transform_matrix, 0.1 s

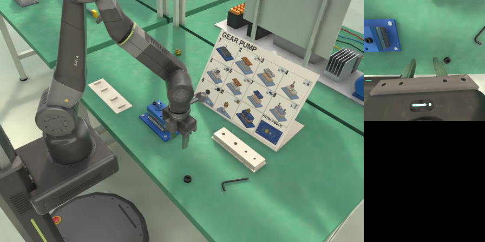R 341 -249 90, 0 1 -100, 8 -100 -1, 46. Base. Camera -110 -808 879, 46 55 -70, 78 -63 1
matrix: 0.997 0.077 0.004 0.341 0.077 -0.997 0.008 -0.249 0.004 -0.008 -1.000 0.090; gripper: 0.046
base: 0.000 0.000 0.000

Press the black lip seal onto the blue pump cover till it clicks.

matrix: 0.997 0.079 0.001 0.320 0.079 -0.997 0.000 -0.298 0.001 0.000 -1.000 0.072
